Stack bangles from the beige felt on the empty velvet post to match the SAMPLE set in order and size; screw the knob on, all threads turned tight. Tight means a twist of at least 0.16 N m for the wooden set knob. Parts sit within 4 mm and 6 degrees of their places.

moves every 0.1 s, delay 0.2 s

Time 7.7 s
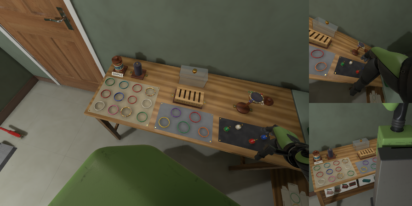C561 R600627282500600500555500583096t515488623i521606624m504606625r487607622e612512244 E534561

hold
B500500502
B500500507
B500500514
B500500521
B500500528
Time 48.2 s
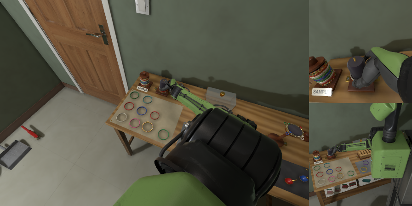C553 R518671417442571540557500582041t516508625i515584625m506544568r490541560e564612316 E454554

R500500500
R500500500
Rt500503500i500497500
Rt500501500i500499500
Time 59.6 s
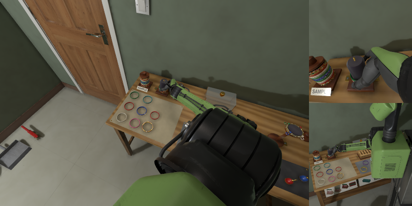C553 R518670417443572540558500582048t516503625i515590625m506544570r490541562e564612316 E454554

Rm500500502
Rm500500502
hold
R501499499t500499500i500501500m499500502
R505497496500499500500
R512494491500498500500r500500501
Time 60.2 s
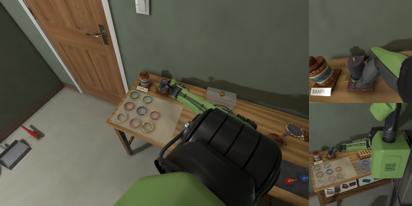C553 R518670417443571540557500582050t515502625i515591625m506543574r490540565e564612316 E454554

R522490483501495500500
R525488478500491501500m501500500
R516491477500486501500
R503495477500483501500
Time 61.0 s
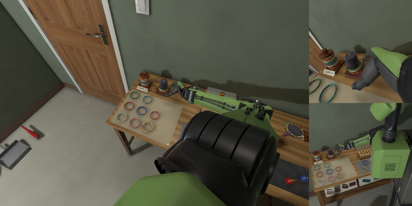C554 R522665399432570521529500596051t515502625i515592625m507543575r490540566e584597312 E454554

R464506463501491502500
R464506463500493503500
R465505464500494503500
R468504467500496502500
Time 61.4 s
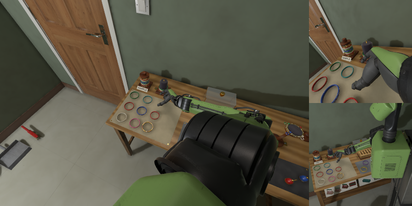C553 R508668385428568512517500599051t515502625i515592625m507543575r490540566e583603307 E454554

R475503474500497502500
R484502482
R492501491
hold
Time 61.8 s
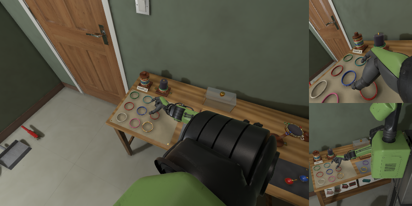C553 R496670373425565508511500599051t515502625i515592625m507543575r490540566e580611298 E454554

hold
hold
hold
R495501500500501499500
R488503501500503498500
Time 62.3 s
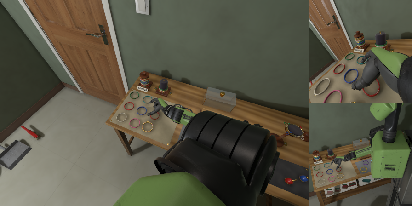C553 R494670371425565508511500599051t515502625i515592625m507543575r490540566e579613296 E454554

R478506503500505497500
R472509505499505496500
R475513504499503496500
R483517503499501497500
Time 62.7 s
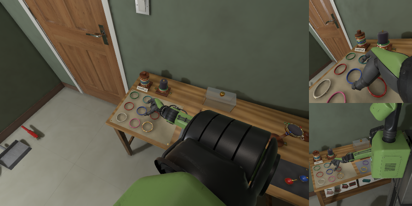C553 R486672372428568512517500599051t515502625i515592625m507543575r490540566e569621294 E454554

R492517501
R497514500
R500508500
R500503500
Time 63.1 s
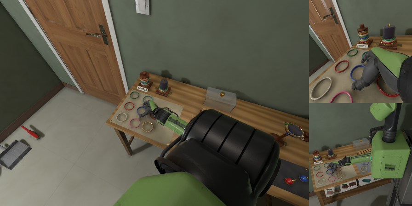C553 R482679373430570513518500598051t515502625i515592625m507543575r490540566e561626292 E454554

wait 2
Rt500503500i500496500
Rt500511500i500488500
Ri500488500
Rt499509500i500495500
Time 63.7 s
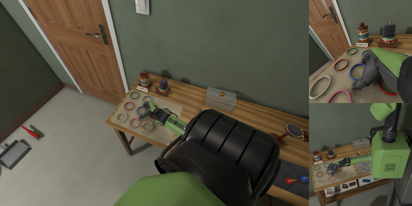C553 R482680373430570512518500598050t515502625i515591625m507543575r490540566e560626292 E454554

Rt499500500m500500499
Rt500503500i501495500m500500497r500500498
Rr500500497
Rt500505500i501494500m500500497
Ri500494500m500500497r500500497
hold
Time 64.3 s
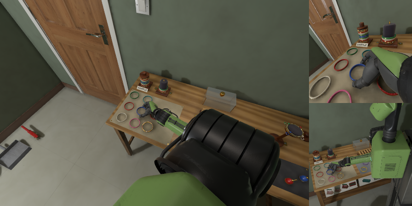C553 R482680373430570512518500598042t516507625i516584625m507543571r490540563e560626292 E454554

Rm500500497r500500497
R500498501
R500491501
R500482500500501500500t500506500m500501498r500501499
R503470503500502500500
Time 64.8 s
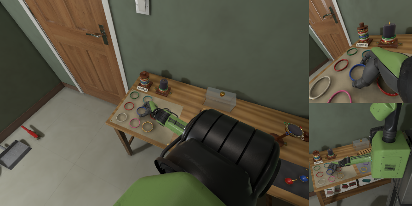C553 R482679373430570513518500598042t516507625i515584625m507543568r490540560e560626292 E454554

R506462507500503500500
R513462515500505500500r500501499
R521467524500507500500
R527474532500509501500
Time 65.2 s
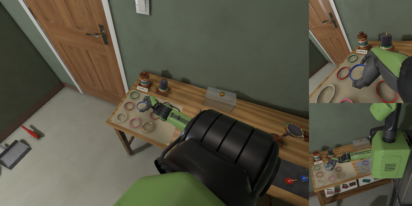C553 R484666376430570515521500598042t516507625i515584625m507544566r490541559e566622295 E454554

R530480536500511501500
R531483538500512500500
R531484539500514500500
R531486539500515500500
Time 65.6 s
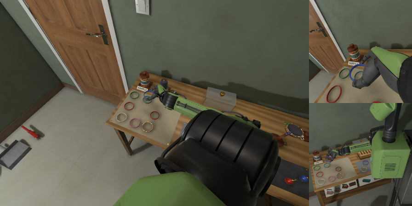C553 R496656389433570525535500594042t516507625i515584625m507544566r490542559e575610306 E454554

R531489538500516500500
R529494536500516500500
R527498534500514500500
R521501527500511500500
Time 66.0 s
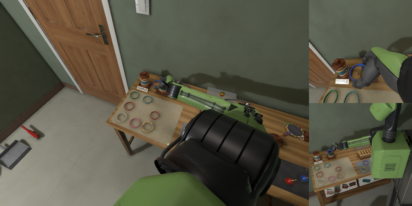C553 R510651406440569540555500583042t516507625i515584625m507544566r490542559e577603315 E454554

R515501519500507500500
R507500510500504500500
hold
hold
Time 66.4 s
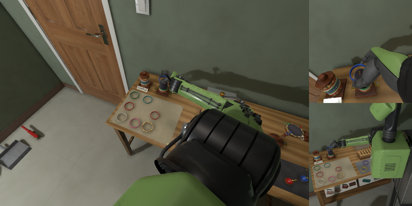C553 R518652416446569548567500575042t516507625i515584625m507544566r490542559e573604318 E454554

R500499500
R500500500
R500505500500498500500
R500511500500496500500
R501516501500495500500
